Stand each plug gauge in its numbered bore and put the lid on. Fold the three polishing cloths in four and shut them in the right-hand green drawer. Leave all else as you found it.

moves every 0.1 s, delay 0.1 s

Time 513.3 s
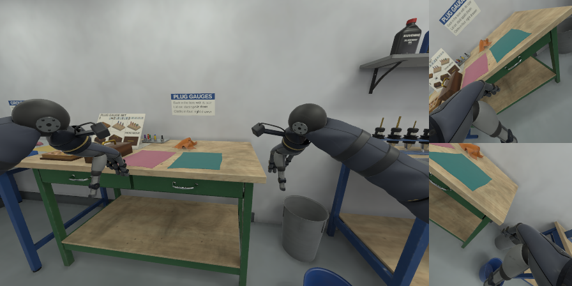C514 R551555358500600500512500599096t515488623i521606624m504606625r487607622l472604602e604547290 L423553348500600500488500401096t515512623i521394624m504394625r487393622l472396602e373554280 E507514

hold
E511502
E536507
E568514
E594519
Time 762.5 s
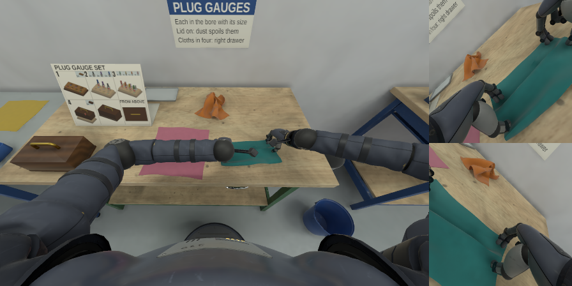C554 R569644349500600502485498599035t516521624i524571625m506571625r490541566l479539559e628563275 L513644337500600500490500400048t515484624i524422625m506422625r490460566l478461560e429593307 E500554

R500500502 L500500503t500507500i500494500m500493500
R500500502t500495500i500504500m500504500 L500500503t500503500i500497500m500496500
R500500502i500503500 L500500503t500507500i500493500m500491500
R500500502 L499500503
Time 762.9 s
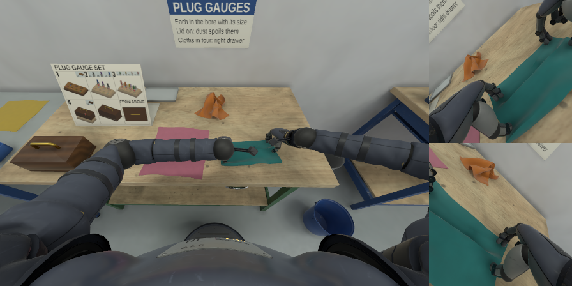C554 R569644350500600502485498599044t516516624i524574625m506575625r490541566l479539559e628563276 L513644338500600500490500401059t515490625i524416625m506416625r490460566l478461560e429593307 E500554

R500500502t499499501 L499500504m500496500
R500500502t500504500i500498500m500498500 L499500504i500499500
Rt500510500i499496500m500496500r500500498l500500498 L500500502
Rt500512499i499495500m500495499r500500497
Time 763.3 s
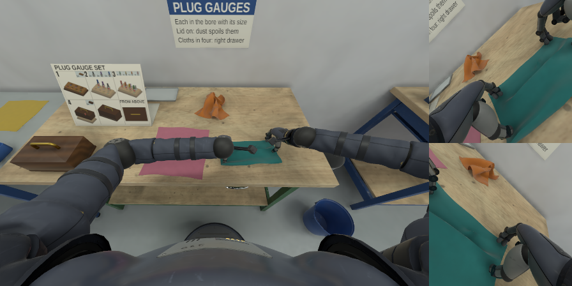C554 R569644351500600502485498599047t515514624i524576625m506576625r490541566l479539559e628563276 L513644340500600500490500400069t515495625i524411625m506411625r490460566l478461560e429593307 E500554

Rl501500497 Lm500501500
Ri500497500m500497500r500500497
Rt500501500r500500497l501500498
Rt500499500l500500498
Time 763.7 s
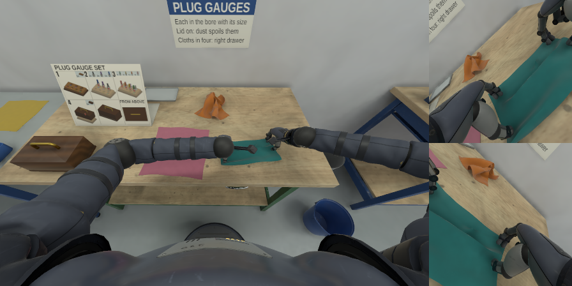C554 R569644351500600502485498599031t516525624i523571625m506571625r490541562l479539556e628563276 L513644340500600500490500400069t515495625i524411625m506411625r490460566l478461560e429593307 E500554

R499500500m500499500r500501499l500501499
Rr500501501
Rr500500502l500500502
Rt500499500
Rt500499501r500499502l500499502
hold
R499501500r500500502l500500501
Rl500500501 L500502500
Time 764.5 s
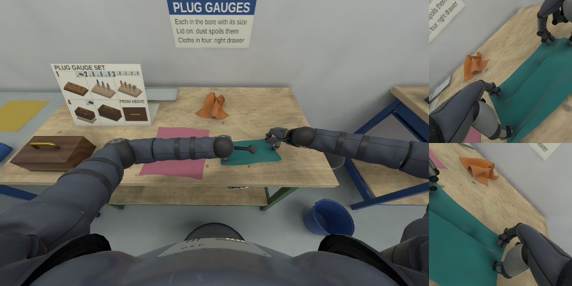C554 R569644351500600502485498599031t515524624i523570625m506570625r490540563l479539557e628563276 L513644340500600500490500400069t515495625i524411625m506411625r490460566l478461560e429593307 E500554

R500502500t500499500 Lt500502500i500498500m500498500
Rt500496500i501503500m500503500r500500501l500500501
R500502501t500494500i501506500m500507500r500500501l500500501 Lt500502500m500497500
Rt500493500i500507500m500507500r500500501 Lt500502500
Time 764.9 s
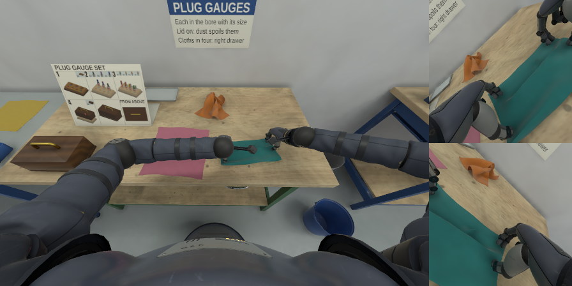C554 R569644352500600502485498599033t515523624i524571625m506571625r490540565l478539558e628563277 L513644340500600500490500400070t515496625i524410625m506411625r490460566l478461560e429593307 E500554

Rt500493500i500505500l501500501
Rt501493500 Lt500502500m500497501
Lt500502500
Rt501494500 Lt500503500
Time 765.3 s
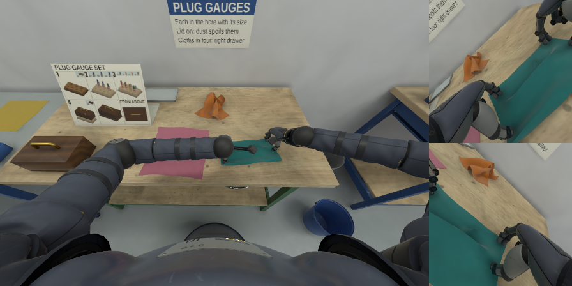C554 R569644352500600502485498599044t515518624i524577625m506577625r490540566l479539559e627563277 L513644340500600500490500400071t515496625i524409625m506410625r490460566l478461560e429593307 E500554

Rt500494501i500502500m500502500 L500501501t500505499i500498500m501494500
R501501501t500494501 L499501502t501506499
Rt500494501i500503500m500503500 L499501503t501508499i500496500m501491500
R501502502 L499501503t501508499m500492500
